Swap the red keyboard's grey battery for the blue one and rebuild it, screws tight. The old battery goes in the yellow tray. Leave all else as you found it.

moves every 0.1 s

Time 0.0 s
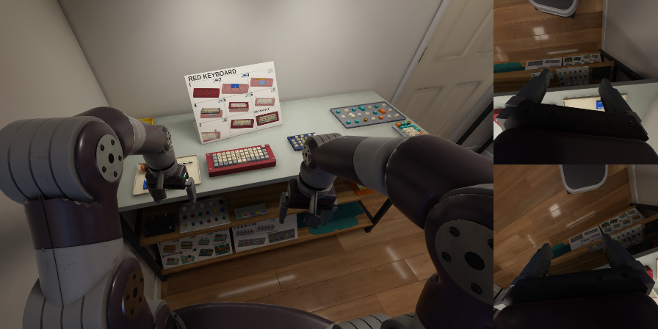C545 R541625330500600500400499505094e554535271 L452638352500600500400500505094e459541296 E504545

R500499499 L500499499
R500498499 L500498499
R500494499e500495500 L500494499e500495500
R500489499e500489500 L500489499e500489500
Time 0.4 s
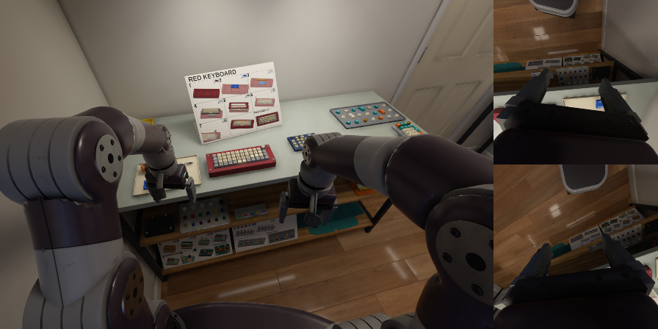C545 R540625330500600500400500505094e554535270 L452638352500600500400500505094e459541296 E504545

R500485499e500484501 L500485499e500484501
R501481499e500481500 L501481499e500481500
R501476499e500479499 L501476499e500479498
R500473499e501479497 L500472499e500478497
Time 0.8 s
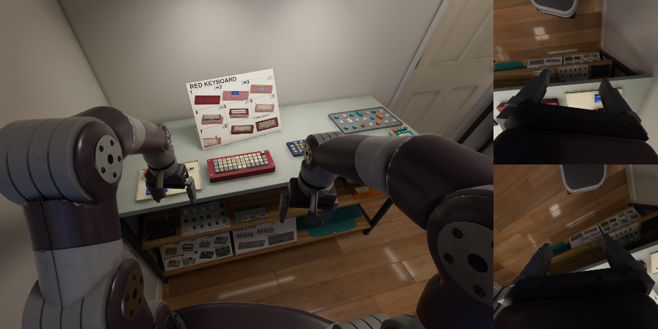C545 R541624330499600500400499505094e554536270 L452637352500600500400500505094e459542295 E504545

R500475499e500480498 L500475499e500479498
R500479499e500480500 L500479499e500480500
R500480499e500480501 L500480499e500480500
R500481499e500480501 L500481499e500480501
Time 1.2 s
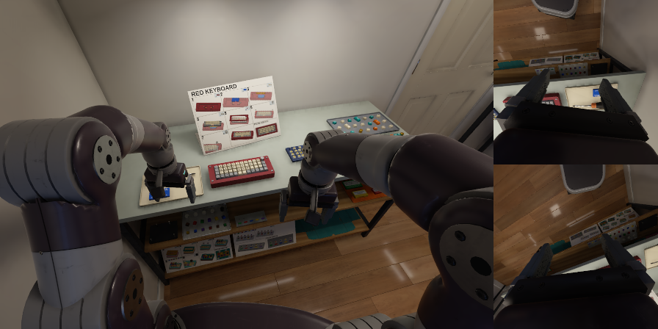C545 R540623330500600500400499505094e554536270 L452636352500600500400500505094e459541295 E504545

R500480499e500480500 L500480499e500480501
R500479499e500480500 L500478499e500480500
R501480499e500480500 L500479499e500480500
R501481499e500480501 L501481499e500480501
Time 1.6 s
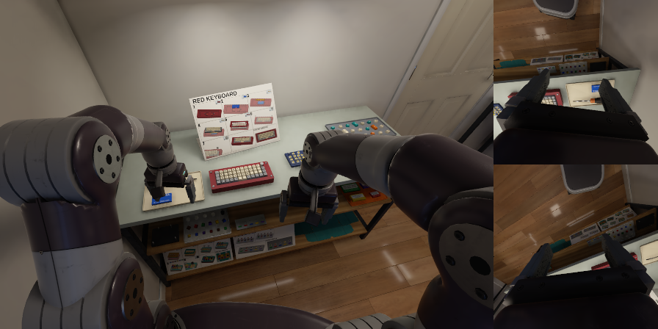C545 R541624330500600500400499505094e554536270 L452636352500600500400500505094e459541295 E504545

R500479499e500480500 L501480499e500480501
R500478499e500480499 L500478499e500480499
R500480499e500480500 L500480499e500481500
R500481499e500480501 L500480499e500481500
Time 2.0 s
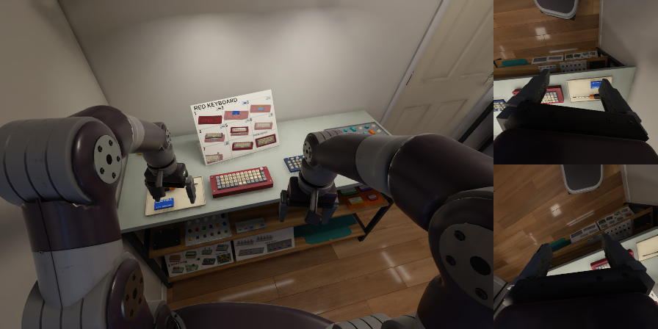C545 R540624330500600500400499505094e554536270 L452636352500600500400500505094e459541295 E504545

R500480499e500480500 L500480499e500480500
R501480499e500480500 L500480499e500480500
R501479499e500480500 L501480499e500480500
R500480499e500480500 L501479499e500480500
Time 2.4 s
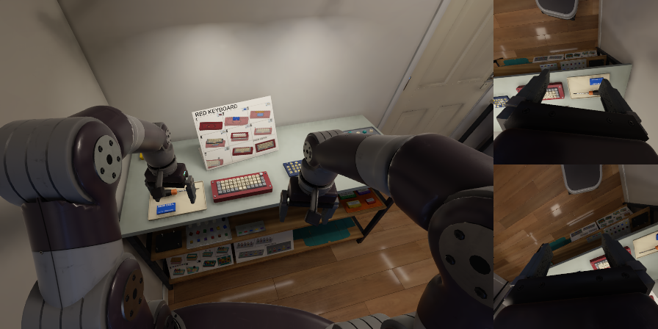C545 R541623330499600500400499505094e554536270 L452637352500600500400500505094e459542295 E504545

R500480499e500480500 L500479499e500480500
R500479499e500480500 L500479499e500480500
R500481499e500480500 L500481499e500480501
R500485498e500481502 L500485499e500481503
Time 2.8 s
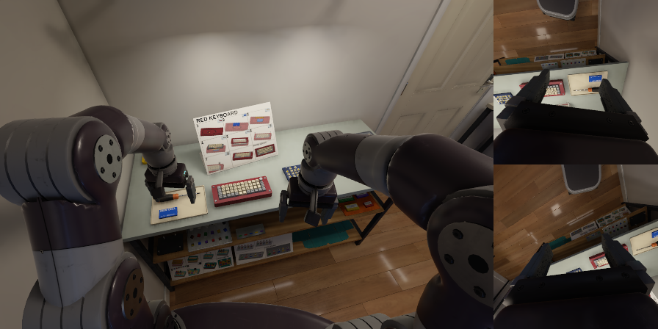C545 R540624330500600500400499505094e554536270 L452637352500600500400500505094e459541295 E504545

R500489498e500485502 L500490499e500486503
R500494499e500493501 L500494499
hold
hold
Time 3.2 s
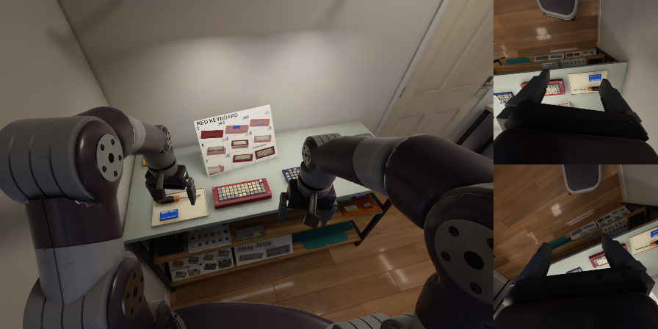C545 R540625330500600500400500505094e554535271 L452638352500600500400500505094e459541296 E504545

hold
hold
R494507502500495500460 L493499501500498500500
R485516505500490500460 L484499505500496500500
R475527509500484500463 L474499510500493500500
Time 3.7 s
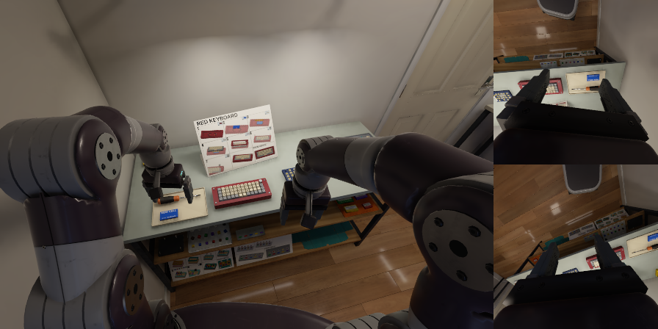C545 R537629331500600500400500498054e552536275 L448638353500600500400500502094e457541297 E504545

R467535512500479500500 L466499513500490500500
R464538513500477500500 L463498513500490500500
R466536512501478500500 L466498512500491501500
R475528508501483501500 L475498509501493501500
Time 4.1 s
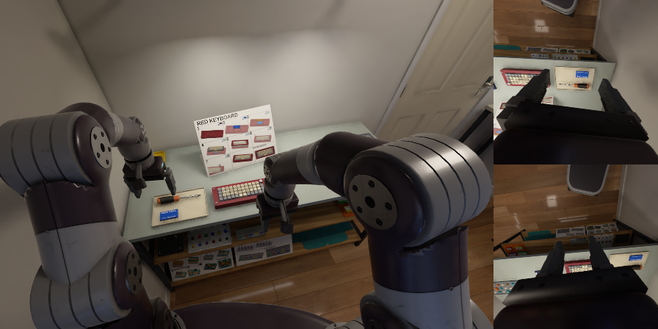C545 R523645336501600500406501466046e544542289 L434638358500600499401500487094e451544302 E504545

R484517504501488501500 L484498504501495501500
R494508500 L494498501
R499502499500498501500 L500498499
R501499499
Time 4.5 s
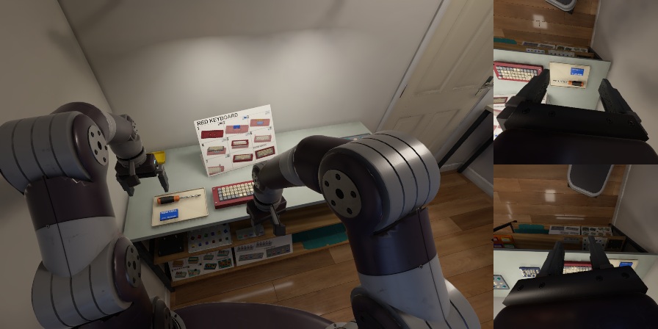C545 R518650338500600500410500456046e540544293 L429638360500600500401500483094e449545304 E504545

hold
hold
hold
R501499498
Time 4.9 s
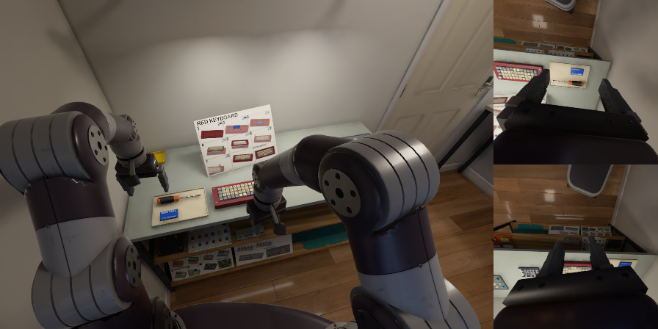C545 R518650338500600500410500455046e540544293 L429638360500600500401500483094e449545303 E504545

L501498498
R502499498
Re499498501
hold
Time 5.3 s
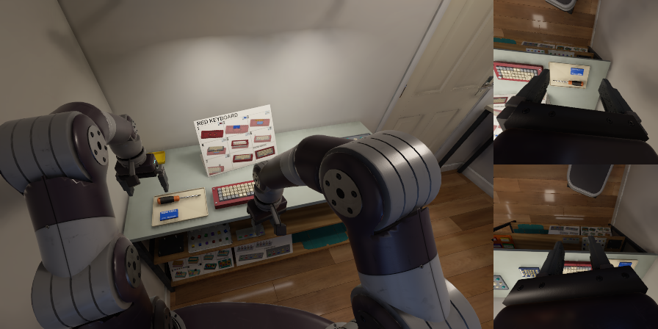C545 R518650338500600500410500456046e540544293 L429638360500600500401500483094e449545304 E504545

R500499499
B502500501
B508500504
B518499508
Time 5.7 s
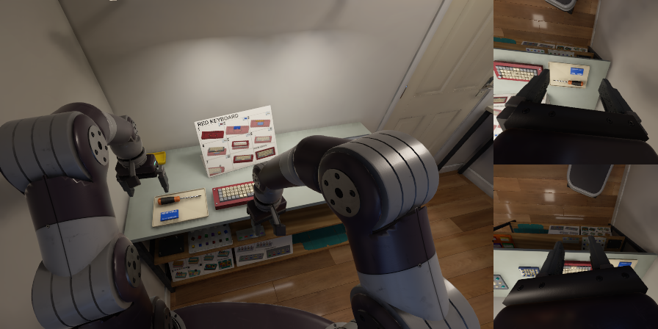C545 R518650338500600500410500456046e540544295 L429638360500600500401500483094e449545305 E504545

B527499512
B535500517
B543500520
B550499523
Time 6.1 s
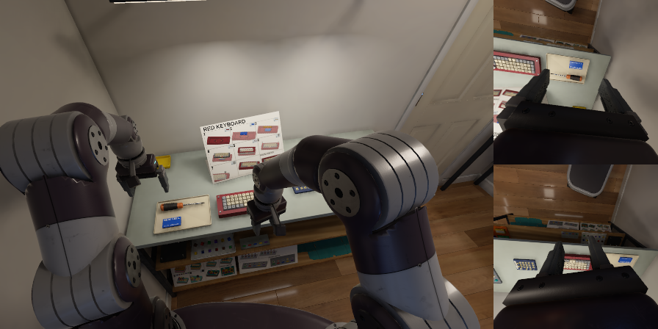C545 R518650338500600500410500456046e540544294 L429638360500600500401500483094e449545305 E504545

B554499525
B558500527
L501499499 B560500528
B561499529
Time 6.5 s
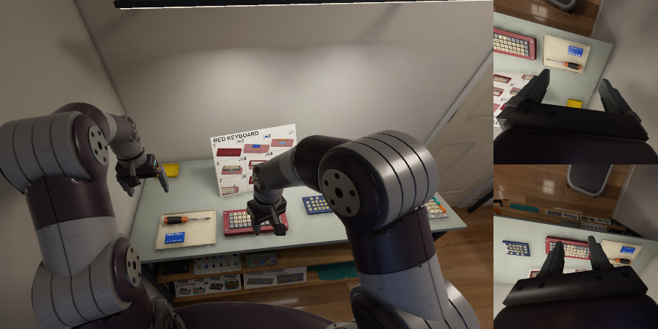C545 R518650338500600500410500456046e540544294 L429638360500600500401500483094e449545304 E504545

B561499528
B559500527
B556500526
B551499524
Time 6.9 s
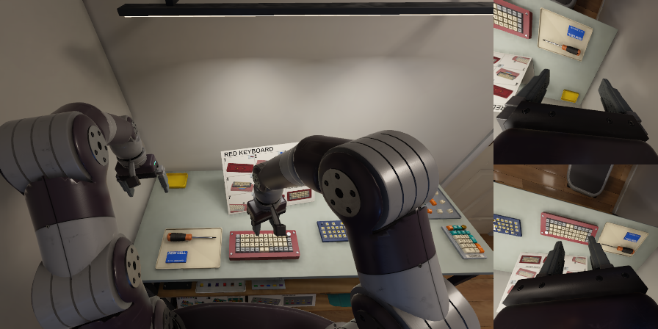C545 R518651337500600500410500456046e540544293 L429638359500600500401500483094e449545303 E504545

B545499521
B538500518
B530500514
B521499510
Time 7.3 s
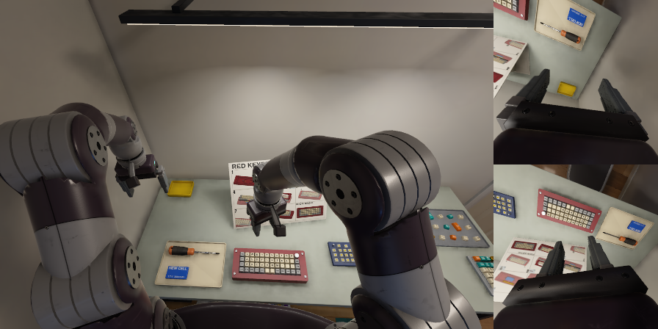C545 R518651337500600500410500456046e540544292 L429638359500600500401500483094e449545302 E504545

B512499506
hold
hold
hold
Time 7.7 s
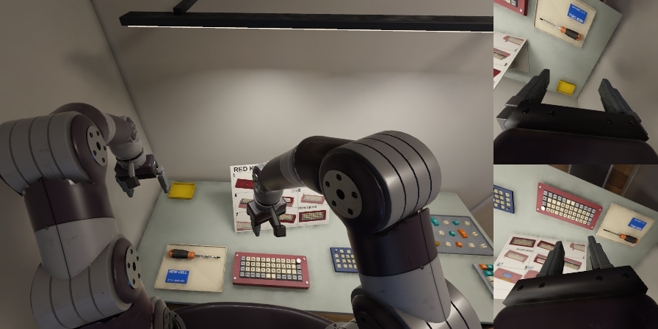C545 R518650337500600500410500456046e540544292 L429638359500600500401500483094e449545303 E504545

hold
hold
hold
hold
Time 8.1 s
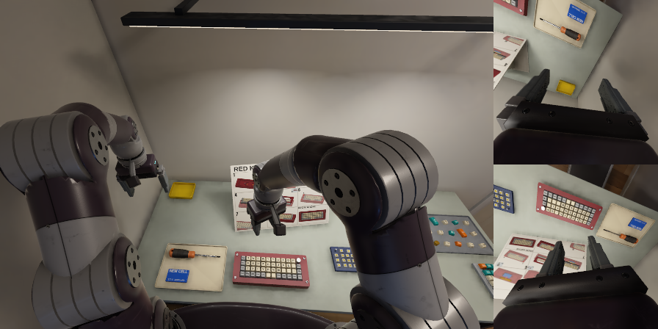C545 R518651338500600500410500456046e540544293 L429638360500600500401500483094e449545304 E504545

hold
hold
hold
R493506500500496500500
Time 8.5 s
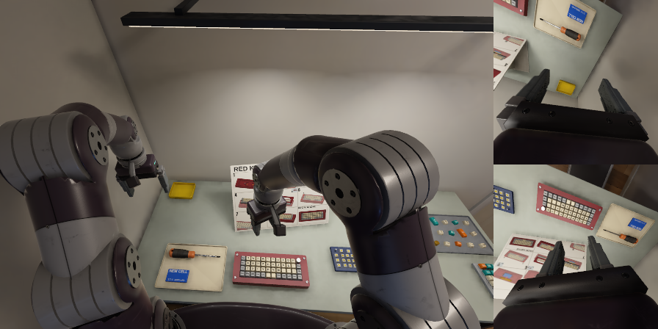C545 R518650338500600500410500456046e540544294 L429638360500600500401500483094e449545304 E504545

R484514502500492501500
R474523504500488501500
R465530504500484501500
R460535504501481502500
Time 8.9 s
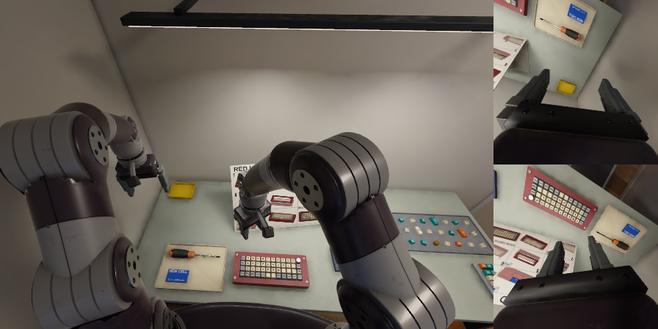C545 R507660339500600499420499440046e532551300 L429638360500600500401500483094e449545304 E504545

R457537504501479502500
R456538505501479502500
R457538505501479502500
R457537505501479503500
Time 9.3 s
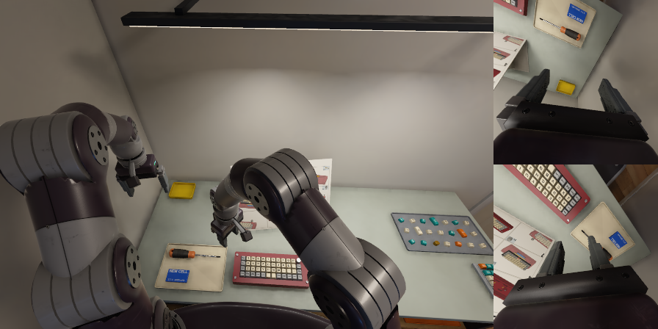C545 R488677342498600499442499418046e517566308 L429638360500600500401500483094e449545303 E504545

R457537505502479503500
R456538505502479502500
R456538505501480502500
R457537506501480503500
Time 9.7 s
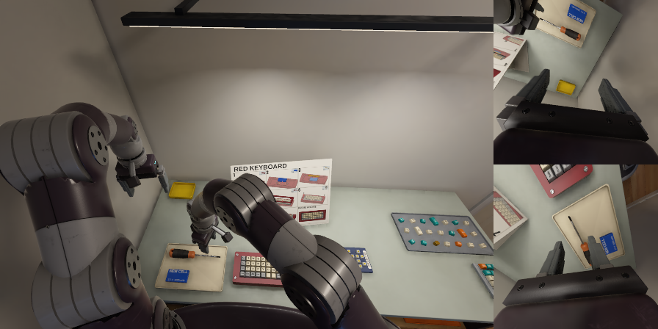C545 R468694344497600500470499405046e504586312 L429638360500600500401500483094e450545303 E504545

R460536505502481503500
R469532504502485502500
R479526502502490502500
R490516501501495502500
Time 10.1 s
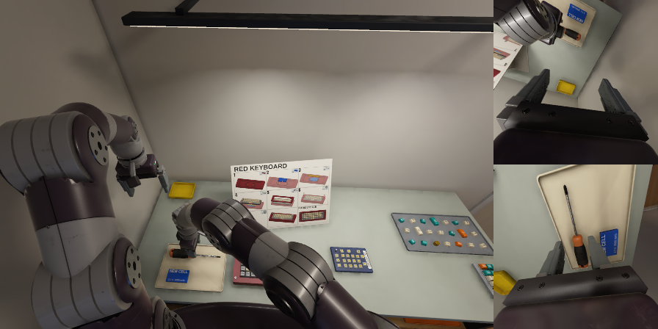C545 R454709345495600500493500400046e497605312 L430638360500600500401500483094e450545303 E504545

R498506500501498501500
R501501500
R500500499
hold
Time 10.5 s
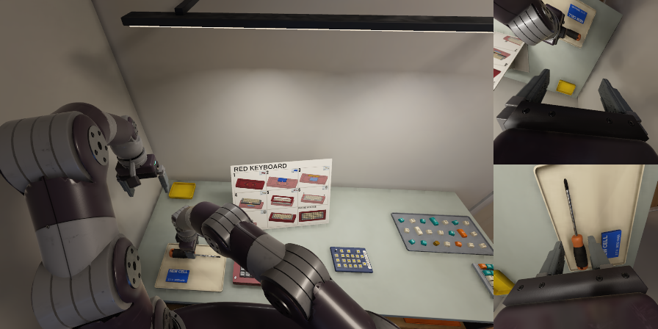C545 R453711346494600501494500400046e497607312 L430638360500600500401500483094e450545303 E504545

R501499499
hold
hold
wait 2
R498507499
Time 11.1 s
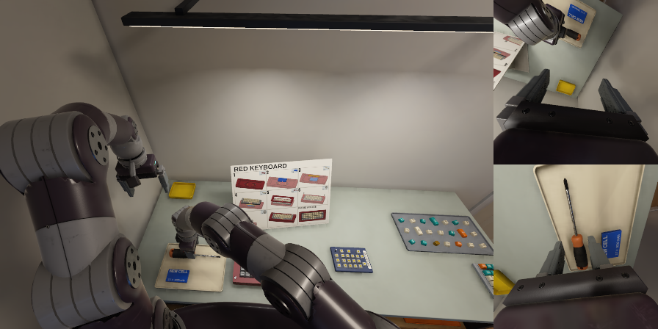C545 R453711346494600501494500400046e497607312 L430638360500600500401500483094e450545303 E504545

R495516499500499501500
R495519498
R496518499
R498516499
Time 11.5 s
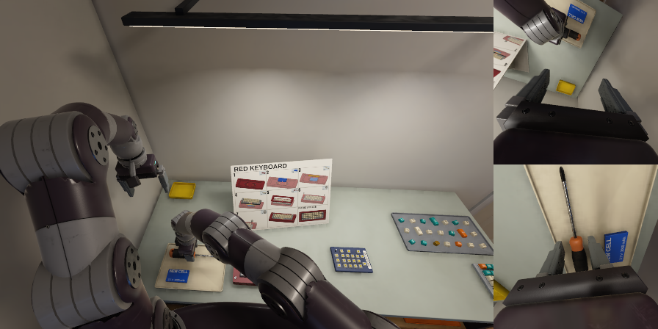C545 R451719346494600500495500400046e496617311 L430638360500600500401500483094e450545303 E504545

R500514499
R500508499
hold
hold
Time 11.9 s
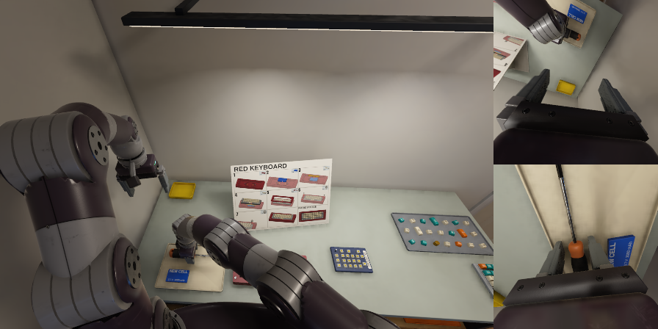C545 R450723345493600500495500400046e496621311 L430638360500600500401500483094e450545303 E504545

R501499499500500500460
R501499499500500500460
R501499499500500500460
R501499499500500500490
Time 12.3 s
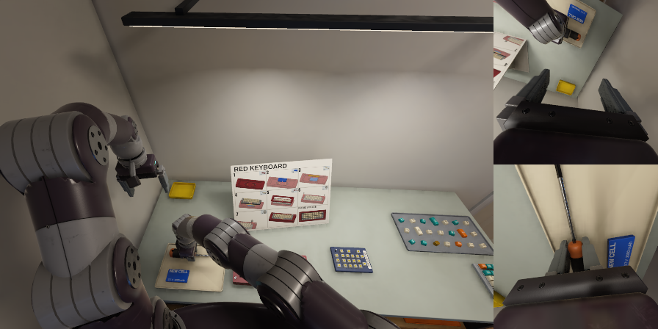C545 R450723346494600500495500400026e496622311 L430638360500600500401500483094e450545303 E504545

R501498499500500500490
R501498499500500500490
hold
R501499499
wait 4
R501491499
R501482499
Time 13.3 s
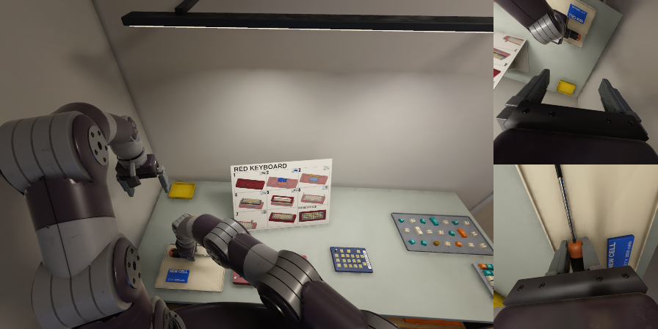C545 R450722346494600500495500400026e496620311 L430638360500600500401500483094e450545303 E504545

R502471499
R505463498500500502500
R517461497500500506500
R531463495500500510500
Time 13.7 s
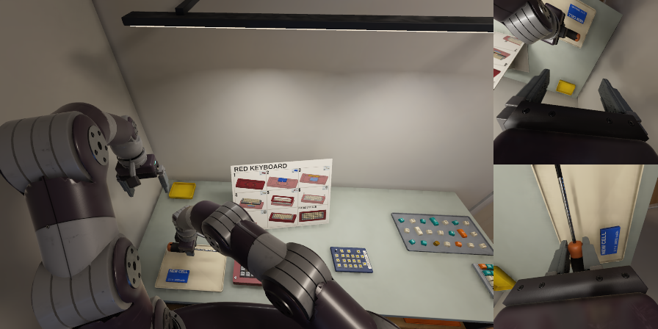C545 R454708345489599501495500400026e499602312 L430638360500600500401500483094e450545303 E504545

R542466493500500513500
R548470493500500514500
R547473494501500513500
R541476495501500512500
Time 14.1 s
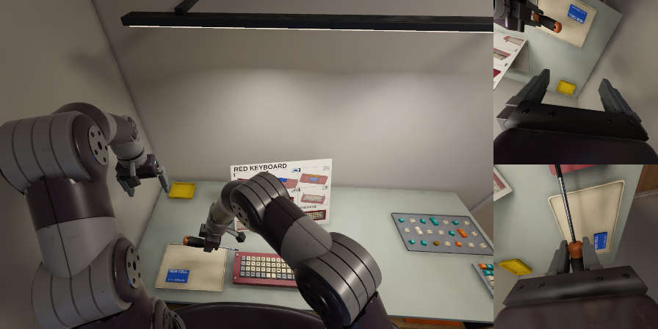C545 R472694344468595502495500400026e515582312 L429638360500600500401500483094e449545303 E504545

R530483495500500509500
R519489496500500506500
R510494498500500503500
hold
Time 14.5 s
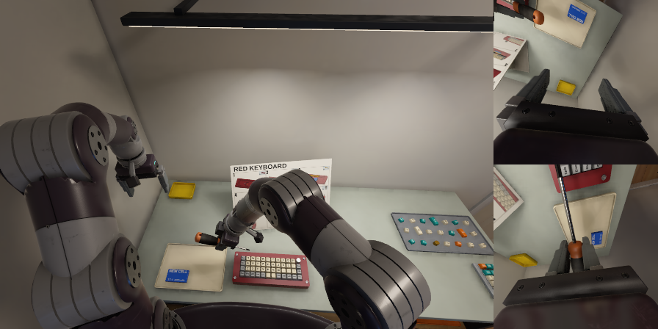C545 R481689343459591502495500400026e525578310 L429638360500600500401500483094e449545304 E504545

hold
hold
hold
B497494500
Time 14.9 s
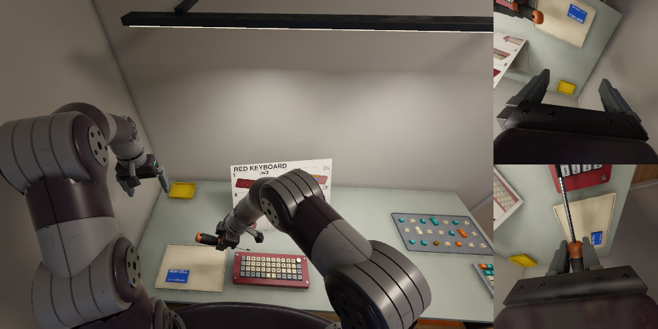C545 R481689343459591502495500400026e526578310 L429638360500600500401500483094e449545303 E504545

B491483501
B484471501
B479461501
B475453502
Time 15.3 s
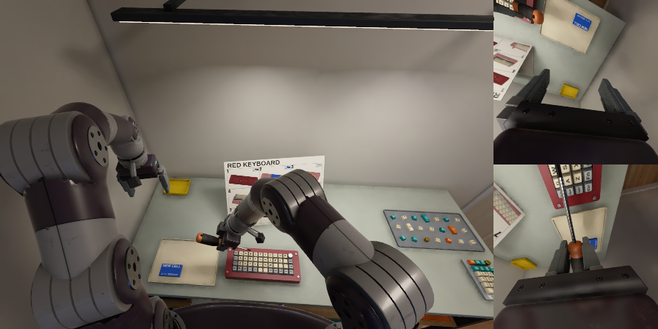C545 R483689342459591502495500400026e528578308 L431638359500600500401500483094e452545301 E504545

B472448502
B471446502
B472448502
B474452502
